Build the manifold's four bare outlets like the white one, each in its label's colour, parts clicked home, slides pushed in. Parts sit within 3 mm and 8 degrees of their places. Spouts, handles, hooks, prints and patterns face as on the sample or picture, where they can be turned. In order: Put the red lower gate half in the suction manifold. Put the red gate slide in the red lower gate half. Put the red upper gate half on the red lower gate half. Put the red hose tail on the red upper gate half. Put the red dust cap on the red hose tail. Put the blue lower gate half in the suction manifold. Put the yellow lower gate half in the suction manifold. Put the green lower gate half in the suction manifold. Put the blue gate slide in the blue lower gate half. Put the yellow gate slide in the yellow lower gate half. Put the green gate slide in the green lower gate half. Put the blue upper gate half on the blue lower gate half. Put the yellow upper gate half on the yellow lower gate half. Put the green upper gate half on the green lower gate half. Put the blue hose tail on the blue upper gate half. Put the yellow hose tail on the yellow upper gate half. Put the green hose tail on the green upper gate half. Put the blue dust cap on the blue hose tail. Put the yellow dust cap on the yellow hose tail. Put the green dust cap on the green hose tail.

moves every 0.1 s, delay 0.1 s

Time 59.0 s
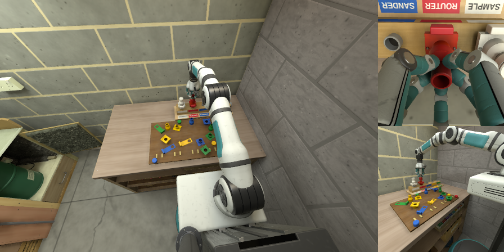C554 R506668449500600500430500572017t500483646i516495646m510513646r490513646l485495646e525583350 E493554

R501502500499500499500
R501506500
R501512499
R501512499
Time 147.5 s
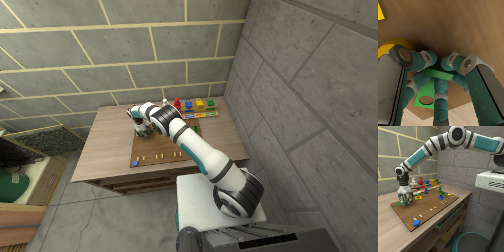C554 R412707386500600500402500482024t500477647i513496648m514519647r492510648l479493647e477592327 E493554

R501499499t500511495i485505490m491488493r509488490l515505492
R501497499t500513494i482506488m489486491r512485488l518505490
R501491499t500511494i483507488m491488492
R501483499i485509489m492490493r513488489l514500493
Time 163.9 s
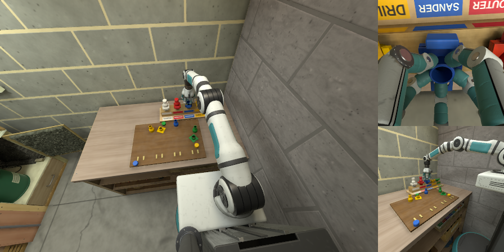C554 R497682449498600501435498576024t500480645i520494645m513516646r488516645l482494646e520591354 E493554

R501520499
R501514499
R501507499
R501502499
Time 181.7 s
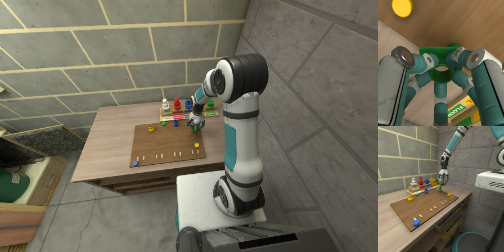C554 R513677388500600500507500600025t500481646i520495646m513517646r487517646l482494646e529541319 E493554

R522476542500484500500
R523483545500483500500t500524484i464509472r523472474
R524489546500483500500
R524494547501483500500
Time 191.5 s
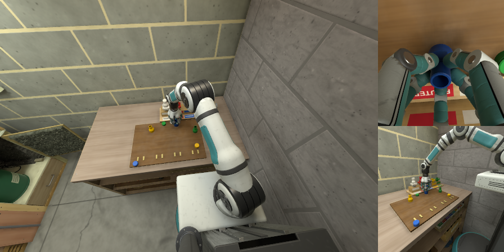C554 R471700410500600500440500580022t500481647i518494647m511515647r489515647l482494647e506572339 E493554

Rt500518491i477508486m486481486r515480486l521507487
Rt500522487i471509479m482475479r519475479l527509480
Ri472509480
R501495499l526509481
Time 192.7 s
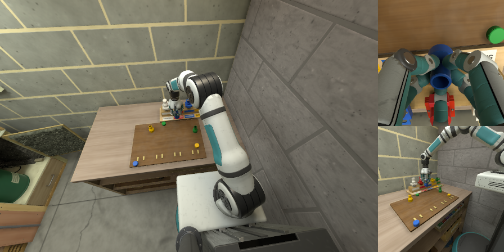C554 R476676417500600501438500579017t500483646i516495646m509513646r490513647l484494646e512562336 E493554

R526477535500498500500
R528485538500498500500
R529491539500498500500
R527496536500498500500
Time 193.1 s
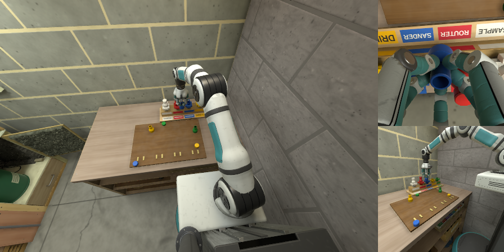C554 R487667433500600500436500577017t500483646i516495646m509513646r490513647l484495646e518571343 E493554

R524500530500498500500
R518502522
R511503514501499500500
R506502507
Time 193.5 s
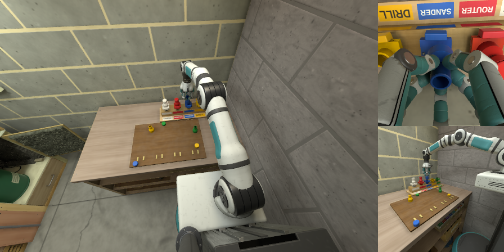C554 R496667446500600499434500575017t500483646i516495646m509513646r490513647l484495646e520583349 E493554

hold
R502499499
Ri473508481m484476480l525509482
hold
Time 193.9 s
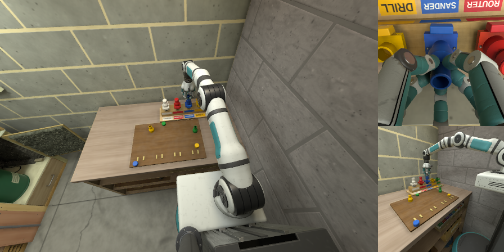C554 R497668447500600500434500575017t500483646i516495646m509513646r490513647l484495646e521583350 E493554

R501500499
R500502499501500500500
R500506499
R501510499
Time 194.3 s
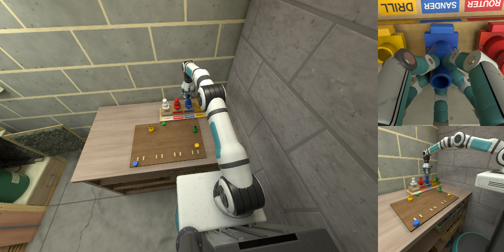C554 R497669447500600501434499575017t500483646i516495646m510513646r490513647l484495646e521583350 E493554

R501513499
R501512499
R501508498
R501508498
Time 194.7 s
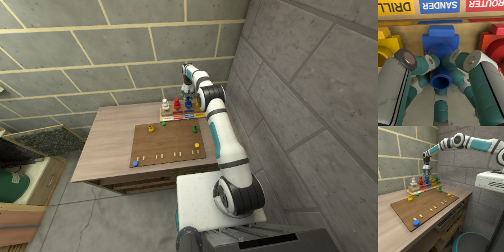C554 R497673448500600501434499575017t500483646i516495646m510513646r490513647l484495646e520586351 E493554

Rr519476478
hold
hold
R501508499
R501512499
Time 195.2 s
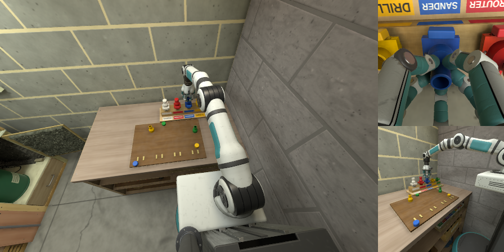C554 R497674448500600501434499575017t500483646i516495646m510513646r490513646l484495645e520586351 E493554

R502516498
R502520498m483476480r517476480l526508482
R501522499
R501520499
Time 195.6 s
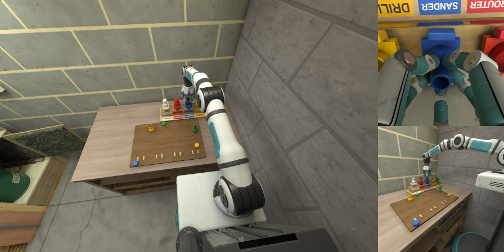C554 R496676448500600502433499575017t500483646i516495646m510513646r490513646l484494645e520587352 E493554

R501521499
R501520499
R501514499
R501507499
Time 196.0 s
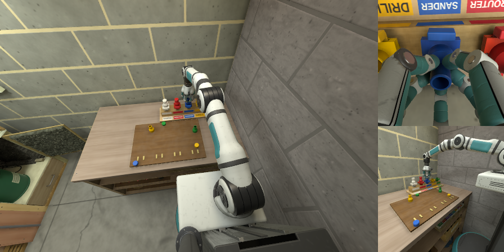C554 R496676449500600502433499575017t500483646i516495646m510513646r490513646l484494645e520587353 E493554

R501502499
R501499499
R501498499
hold
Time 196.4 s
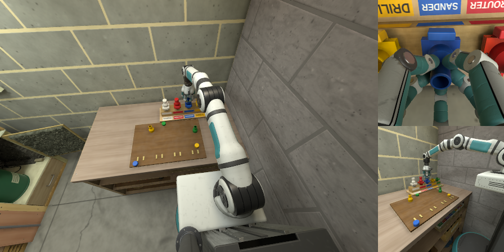C554 R497675447500600501433500575017t500483646i516495646m510513646r490513646l484494645e520586351 E493554

hold
Rt500511494i485505491m491487491r510487491l514505492
Rt500499500i499500500m500499500r500499500l501500500
Ri501500500m500501500r500501500l499500500
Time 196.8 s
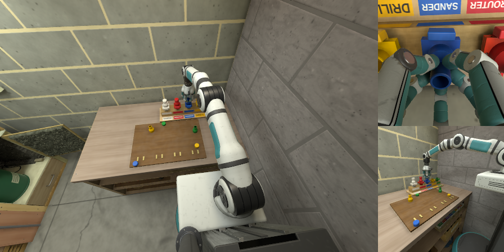C554 R497675447500600501433499575019t500482646i517494646m510513646r490514647l483494646e520586351 E493554

hold
Rt500500499i500500499m500500499r500500499l500500499
Ri500500499m500500499r500500499l500500499
Rt500496499i504499499m503504499r497504499l496499499
Rt500493500i507498500m505507500r495507500l492498500
Rt500493500
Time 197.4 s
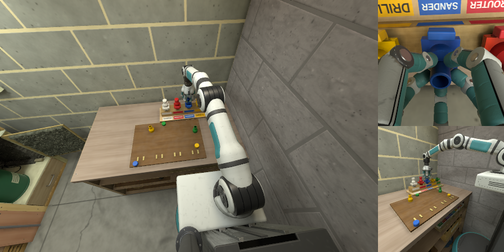C554 R497675447500600501434499575029t500477646i521493646m513517646r487518646l479493645e520586351 E493554

Rt500497501i504499501m502504501r498504501l496499501
hold
hold
R501494498
R501487498
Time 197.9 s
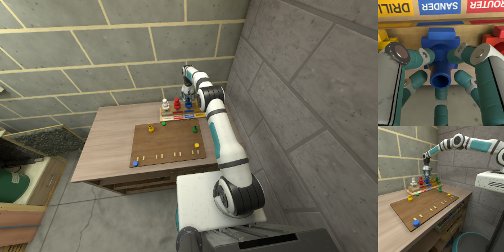C554 R497675447500600501434499575037t500474647i525492647m515521647r485522647l475492646e520585350 E493554

R499476497
R495464495
R484465487500501500500
R470477477
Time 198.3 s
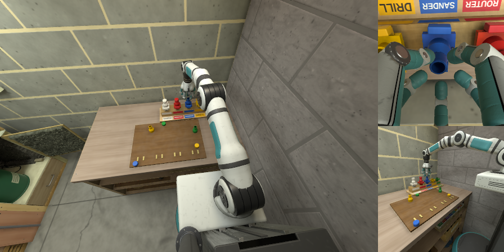C554 R494663446500600501434499575037t500474647i525492647m515521647r485522647l475492646e519578347 E493554

R460491470500501500500
R457500468
R458507469500501500500
R459511470
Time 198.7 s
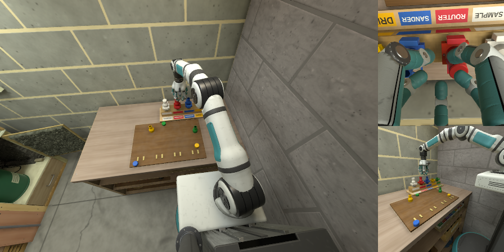C554 R477660433500600501435499576037t500474647i525492647m515521647r485522647l475492646e511569340 E493554

R459513470499501501500
R460515469499502501500
R460517470
R460517470500501500500
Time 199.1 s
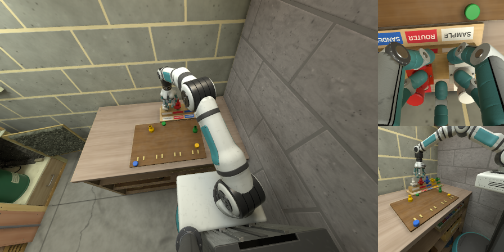C554 R458667420500600501437500577037t500474647i525492647m515521647r485522647l475492646e503568335 E493554

R461519471
R461520471500501501500
R461521471
R462522472500501500500
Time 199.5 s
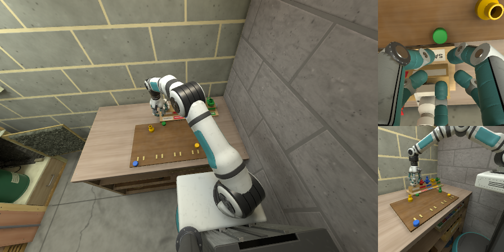C554 R440676408500600501438500578037t500474647i525492647m515521647r485522647l475492646e494572331 E493554

R465523474499501500500
R470522478499501501500
R479519483500501501500
R488513489
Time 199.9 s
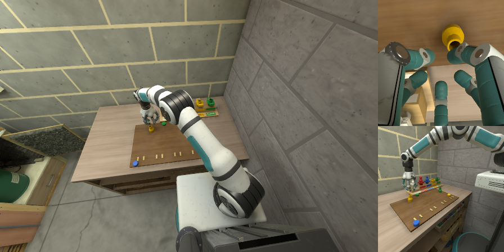C554 R425687397500600500439500579037t500474647i525492647m515521647r485522647l475492646e486579329 E493554

R495508494
hold
hold
hold
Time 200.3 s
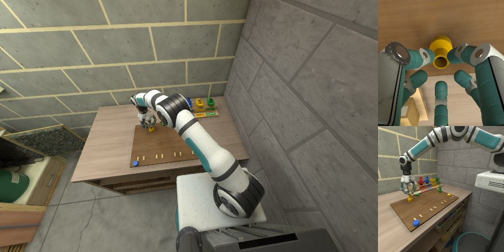C554 R422690395500600500439500579037t500474647i525492647m515521647r485522647l475492646e485580329 E493554

hold
R501505500
R501511500
R502515499
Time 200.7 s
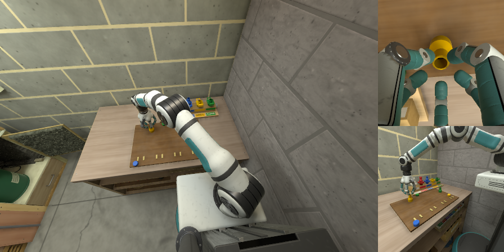C554 R422693396500600500439500579037t500474647i525492647m515521647r485522647l475492646e484582330 E493554

R501516499
R501516499
R501513499
R501506499
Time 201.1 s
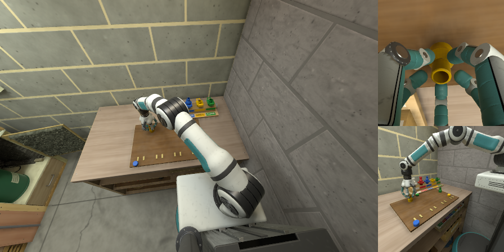C554 R423700396500600500439500579037t500474647i525492647m515521647r485522647l475492646e483586331 E493554

R502501499
hold
hold
R501499499t500502500i498500500m499498500r501498500l501500500
Rt500506500i495501500m497496500r503495500l504501500
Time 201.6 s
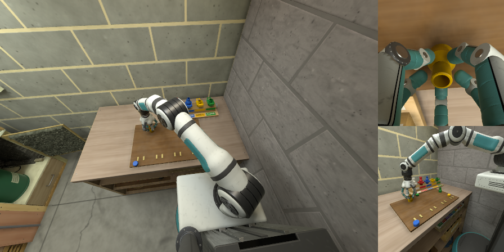C554 R423701396500600500439500579036t500474647i525492647m515521647r485521647l475492646e483587331 E493554

Rm497496500
Rt500506500i495502500m497495500r503495500l504502501
Rt500506500i495502500m497495500r504495500l504502501
Rt500506500i495502500m497495500r504495500l505502500
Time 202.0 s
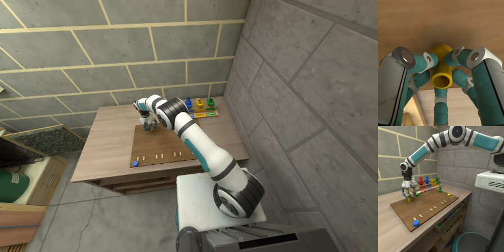C554 R423701396500600500439500579023t500481647i519494647m512516647r488516647l479493647e483587331 E493554

Rt500501499i495502499m499499499r502497499l506502499
Rt500500499i500500499r501499499l506502500
Rt500502498i498501499m498497498r502497498l501500499
Rt500511495i487504493m491488493r509488492l511503493
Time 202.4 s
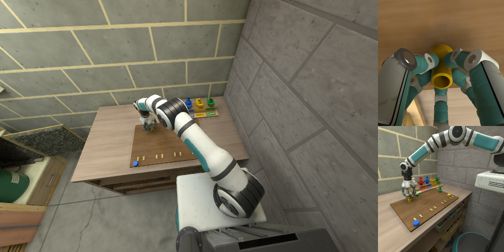C554 R423701396500600500439500579022t500482647i519494647m512516647r489516648l483494648e483587331 E493554

Rt500518490i477508486m485480486r515479485l520506486
Rl520507487
R501497499t500517491
R501491499i478508486m486481487
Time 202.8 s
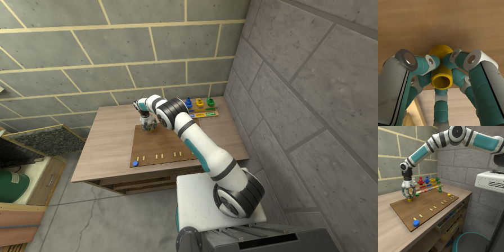C554 R423700396500600500439500579018t500484646i517494646m511514646r490514647l484495646e483586331 E493554

R503482500t500517491m486481486r514480485l520506487
R511473505i477508485m485480485r514479485l521506487
R522465511500499500500t500518490r515478484
R532464516i476509484m485479484l522506486
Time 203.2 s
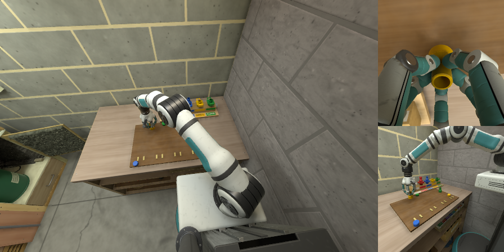C554 R427690398500600500439500579018t500484647i516494646m511514647r490514647l484495646e487579330 E493554

R538467520500499500500t500519489m484479484r515478483
R540470522500498500500i475509483m484479483r516477483l522507485
R541471522m483478483r516477482l523507485
R542473522500499499500t500520488i474509482m483478482l524507484
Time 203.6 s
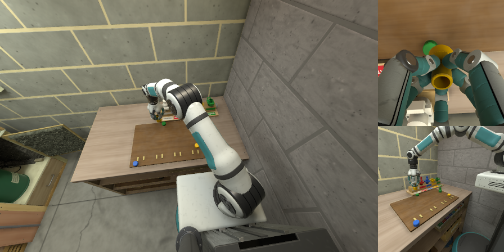C554 R444677408500600500437500578018t500484647i516494646m511514647r490514647l484495646e497569332 E493554

R543475522500498500500m483477482r516476481
R544476523500498500500
R545477524t500521487i473510481m482477481r517475480l525507483
R545479523500499499500m482476480l525507482
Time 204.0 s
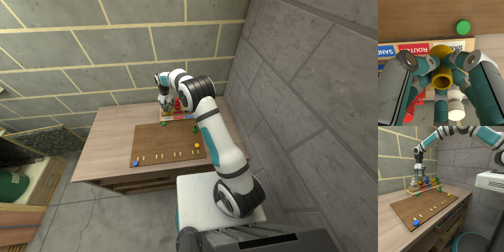C554 R463666418500600500435500576018t500484647i516494646m511514647r490514647l484495646e507564334 E493554

R545480523500498500500t500522487i472510480r518474479l526507482
R545481524500498500500l526508482
R546483525
R546486525500499499500
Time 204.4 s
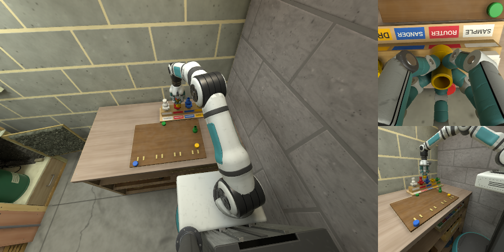C554 R483658430500600500433500575018t500484647i516494646m510514647r490514647l484495646e516564338 E493554

R547488524500498500500
R548490524501498500500
R548494525501498500500
R547502525
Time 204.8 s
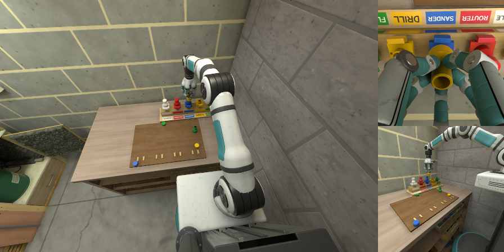C554 R503655441500600500431500572018t500484647i516494646m510514647r490514647l484495646e525568344 E493554

R545509524500499500500
R537519519
R526526513500499499500
R514524506501499499500
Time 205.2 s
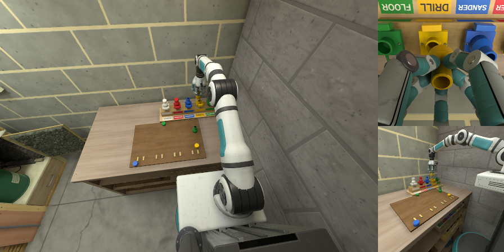C554 R519663450500600499430500571018t500484647i516494646m510514647r490514647l484495646e531580350 E493554

R505518501
R501509499
hold
hold
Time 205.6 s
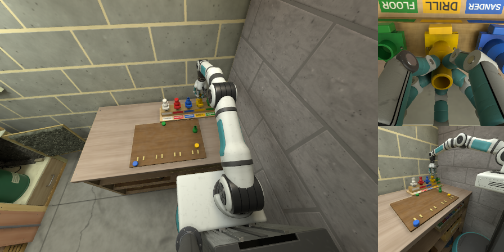C554 R521668450500600500430500571018t500484647i516494646m510514647r490514647l484495646e531582351 E493554

hold
hold
hold
R501498498
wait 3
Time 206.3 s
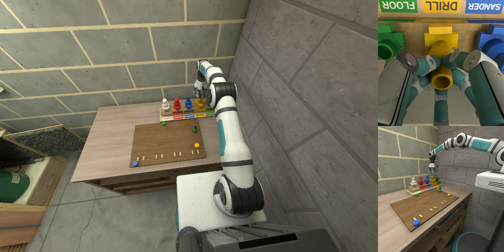C554 R520668450500600500430500571018t500484647i516494646m510514647r490514647l484495646e531582351 E493554

R501502499500500501500
R502505499499500502500
R502509499
R502512499t501522486i472511480l526507482
R501512498
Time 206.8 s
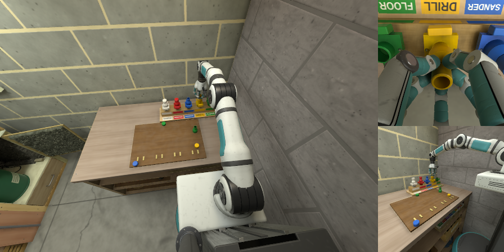C554 R521671450499600499430499571018t500484647i516495646m510514647r490514647l484495646e532584352 E493554

R501510498
R501508498
hold
hold
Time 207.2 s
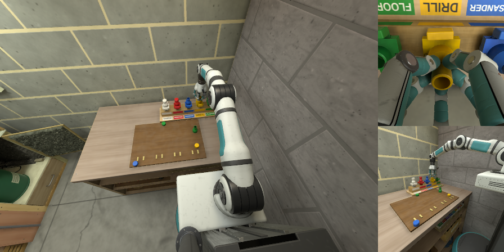C554 R521674451499600500430499571018t500484647i516495646m510514647r490514647l485495646e532585353 E493554

R501507498
R501512498500500500500
R501516498
R501519498i472509480m482475479r519474478l526508481
